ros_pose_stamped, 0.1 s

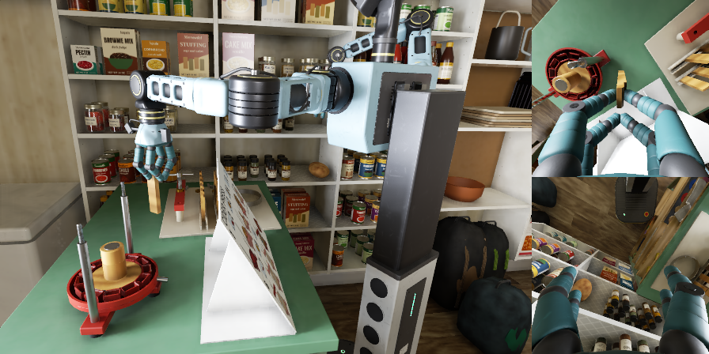R 375 -166 358, 0 0 -100, 0 100 0, 112, tips 19 -66 131, 19 66 131, -19 66 131, -19 -66 131. L 258 588 253, 1 0 -100, 44 -90 1, 3, tips 18 10 130, 19 -10 130, -19 -5 129, -19 6 129. Base. Camera -519 825 507, 76 -57 -31, -59 -81 3
right_pose: {position: {x: 0.3754, y: -0.1659, z: 0.3582}, orientation: {x: 0.000, y: -1.000, z: 0.000, w: 0.001}}
right_gripper: {position: 0.1117}
right_thumb: {thumb_x: 0.0186, thumb_y: -0.0659, thumb_z: 0.1312}
right_index: {index_x: 0.0186, index_y: 0.0657, index_z: 0.1312}
right_middle: {middle_x: -0.0186, middle_y: 0.0657, middle_z: 0.1312}
right_ring: {ring_x: -0.0186, ring_y: -0.0657, ring_z: 0.1312}
left_pose: {position: {x: 0.2582, y: 0.5885, z: 0.2526}, orientation: {x: 0.974, y: 0.224, z: 0.003, w: 0.003}}
left_gripper: {position: 0.0034}
left_thumb: {thumb_x: 0.0184, thumb_y: 0.0097, thumb_z: 0.1301}
left_index: {index_x: 0.0186, index_y: -0.0099, index_z: 0.1302}
left_middle: {middle_x: -0.0186, middle_y: -0.0052, middle_z: 0.1289}
left_ring: {ring_x: -0.0186, ring_y: 0.0057, ring_z: 0.1289}
base: {forward: 0.0000, left: 0.0000, turn_left: 0.000}

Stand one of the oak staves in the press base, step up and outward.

right_pose: {position: {x: 0.3755, y: -0.1658, z: 0.3583}, orientation: {x: 0.000, y: -1.000, z: 0.000, w: 0.001}}
left_pose: {position: {x: 0.2282, y: 0.6404, z: 0.2667}, orientation: {x: 0.944, y: 0.329, z: 0.003, w: 0.003}}
left_gripper: {position: 0.0000}
left_thumb: {thumb_x: 0.0184, thumb_y: -0.0014, thumb_z: 0.1251}
left_index: {index_x: 0.0186, index_y: 0.0082, index_z: 0.1211}
left_middle: {middle_x: -0.0186, middle_y: 0.0079, middle_z: 0.1218}
left_ring: {ring_x: -0.0186, ring_y: -0.0073, ring_z: 0.1219}
base: {forward: 0.0000, left: 0.0001, turn_left: 0.000}
